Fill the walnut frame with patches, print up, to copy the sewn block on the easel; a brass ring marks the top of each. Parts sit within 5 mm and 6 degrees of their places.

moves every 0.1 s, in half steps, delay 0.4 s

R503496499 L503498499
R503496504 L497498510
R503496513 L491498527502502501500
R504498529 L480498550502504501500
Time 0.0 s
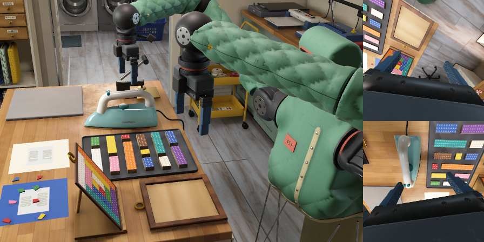C527 R457634598500600500545500411110e529585702 L509611469500600500545500411110e612577399

R504498546 L470498570499504502495e439484541
R503498562 L466500579499504502500e435480550
R502496572 L465500581500504500494e433484550
R505494576 L463504580500506500500e430488552
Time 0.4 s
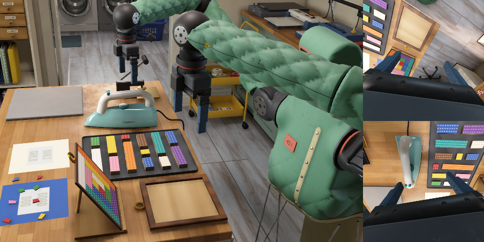C527 R457634599500600500545500411110e529586703 L507611473500600501544500410110e609577400

R504496573 L465504576500506500495e431490553
R505496567 L467506575502504501500e433494554
R503496562 L466510579502504501495e431496558
R503498548 L466512579502504501500e431500559
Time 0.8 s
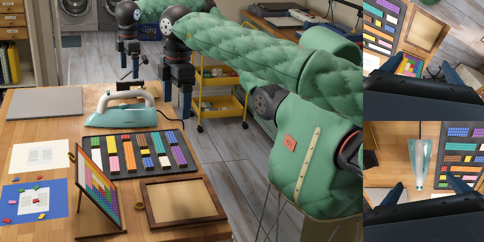C527 R457634614500600499545499411110e532596712 L498612491500600500541500409099e598572410

R504496533 L465514581500506500494e429502563
R504496515 L464516578499506502500e431504562
L463520580501504503495e432506567
R504496500 L466522577502504501500e434510566
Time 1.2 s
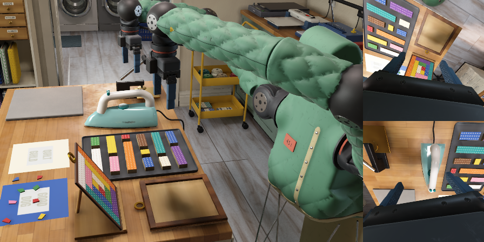C527 R457634629500600499545499411110e536612722 L489614510500600500538500407089e582569424

L466526577500506500495e433514567
L464530582e432518571
L464532582501504503495e435520573
R503496499 L466536579502506501500e438522572
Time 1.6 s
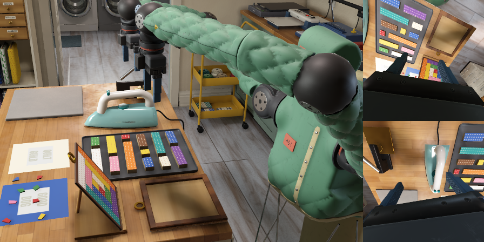C527 R457634631500600500545500411110e536614723 L482618525500600500535500406078e573569434

L466540579502506501494e436526575
L464544578e436532575
L465548581499504502495e436536580
L465552581499506502500e440540582
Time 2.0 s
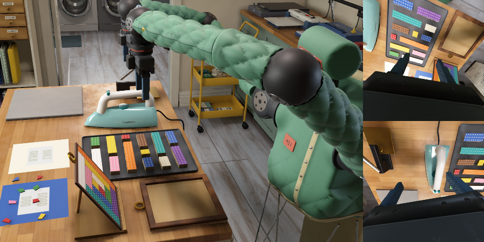C527 R457634631500600500545500411110e536614723 L473626543500600500531500405068e561571448

L465556581502506501495e441544583
L466558573502504501500
L471562564501504503494
L481566548501504503500e456548554
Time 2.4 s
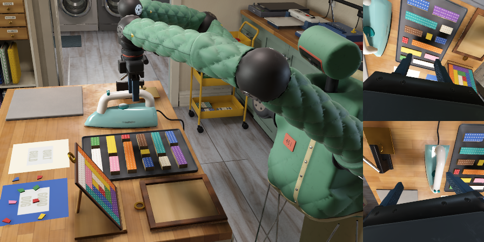C527 R457634631500600500545500411110e536614723 L465636561500600500528500404057e549576462

L487572536500506500495e461548543
L491576522500506500500e466548532
L496582512e468550520
L499580506501504503500e471548513
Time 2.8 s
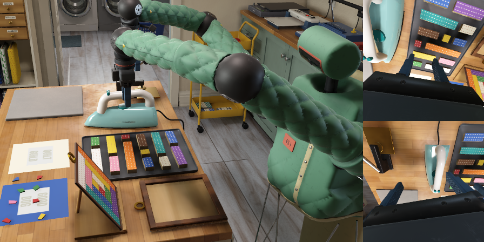C527 R457634631500600500545500411110e536613723 L457650576500600500524500403046e540584477

L502572501e475544510
L503556499500504500500e479540510
L503538499
L503524499
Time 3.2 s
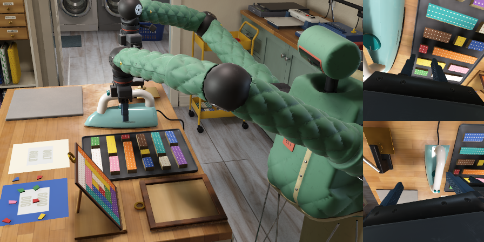C527 R457634631500600500545500411110e536613723 L455669581500600500521500402041e533593481

L503512499
L503502499
hold
hold
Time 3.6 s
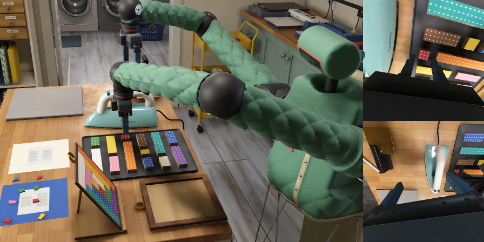C527 R457634631500600500545500411110e536613723 L455679581500600500519500402041e531597481

hold
hold
R505494498 L505494498
hold
R505494498 L505494498
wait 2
L501510498
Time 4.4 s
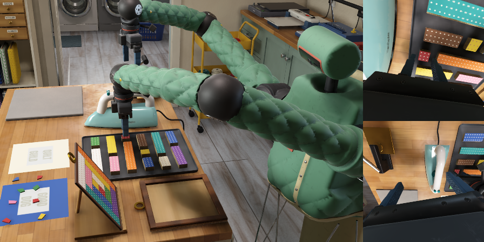C527 R457634631500600500545500411110e536613723 L455680581500600500519500402041e530598481

L500524500
L500524500
L503514499501500503500
L503506499
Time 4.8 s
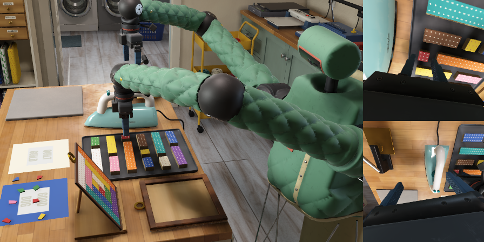C527 R457633631500600500545500411110e536613723 L455680580500600500519500402041e530598481

hold
hold
L503496499500500500479
hold
